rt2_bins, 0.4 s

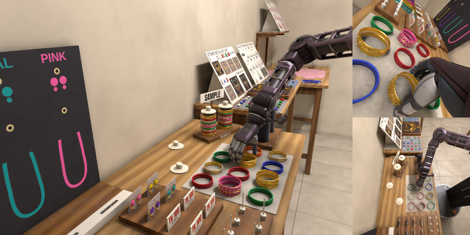R 444 -141 29, 0 0 -100, 57 82 0, 74, tips 13 -4 105, 18 83 105, 3 82 105, -10 83 102, -24 83 88. Base. Camera 388 688 454, 33 -89 -32, -94 -34 -4

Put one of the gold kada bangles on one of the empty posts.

0 128 128 127 128 128 128 58 128 133 128 128 123 127 128 123 128 128 122 128 128 124 130 128 128 128
